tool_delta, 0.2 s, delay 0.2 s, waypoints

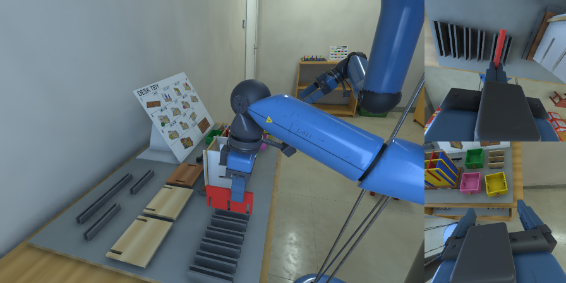R 384 267 990, -76 64 11, 13 -1 99, 94. L 47 339 444, -9 99 5, 30 -2 95, 5. Base. Camera 1267, -1 42 91, 100 4 0

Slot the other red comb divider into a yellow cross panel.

R499501500500499501500 L510552415488513499495 B500500500
